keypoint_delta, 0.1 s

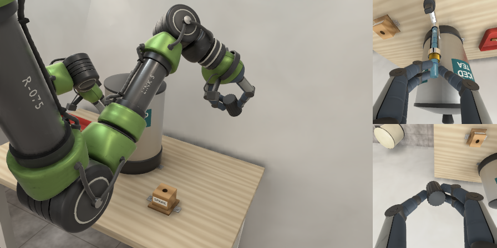R 136 279 680, 36 82 44, -91 21 35, 24, tips 0 -22 145, 12 19 146, -12 20 145. L -220 454 915, 36 84 41, -71 -4 71, 8, tips 0 13 145, 12 -12 144, -12 -12 143. Base. Camera 724, 4 46 89, 100 -10 0

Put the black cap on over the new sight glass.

R500500500487503505514497495t500524490i500483493m500481493 L500502500506500495495499506t500493498i500506497m500505498 B500500500
